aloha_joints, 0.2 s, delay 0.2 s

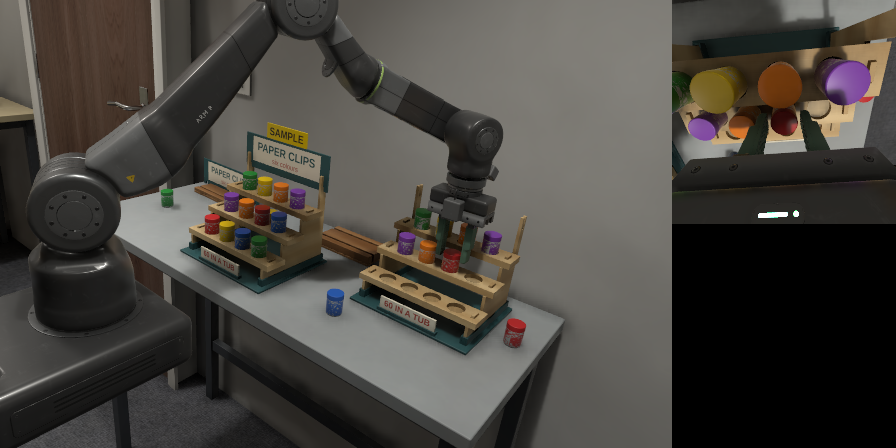R joints 28 54 59 0 67 -29, 591 -353 951, 1 0 -100, 2 -100 0, 40. Torso joints 486. Base. Camera -256 -732 1358, 73 57 -38, 64 -76 9
[0.485, 0.939, 1.027, 0.001, 1.167, -0.508, 0.36, 0.486, 0.000, 0.000, 0.000]

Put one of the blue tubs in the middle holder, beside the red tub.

[0.479, 0.853, 1.059, 0.001, 1.221, -0.502, 0.36, 0.486, 0.000, 0.000, 0.000]
